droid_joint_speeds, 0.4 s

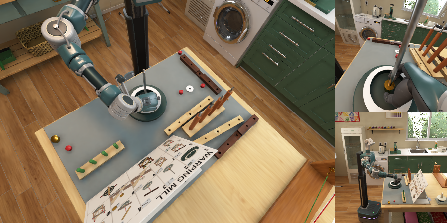R joints 79 43 -92 66 131 -82 -62, 529 -166 49, -42 4 -91, 8 100 0, 41, tips 14 19 124, 23 75 125, 6 75 125, -10 41 66, -21 39 60. Torso joints 720. Base. Camera 882 -275 726, -35 24 -91, 40 91 9

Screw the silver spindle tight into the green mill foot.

[0.09, -0.63, -0.16, -0.60, -0.30, -0.94, -1.21, 0.57, 0.000, 0.000, 0.000, 0.000, 0.000, 0.000, 0.000, 0.000, 0.000, 0.000, 0.000, 0.000, 0.000, 0.000, 0.000, -0.001, 0.000, 0.000, 0.000]
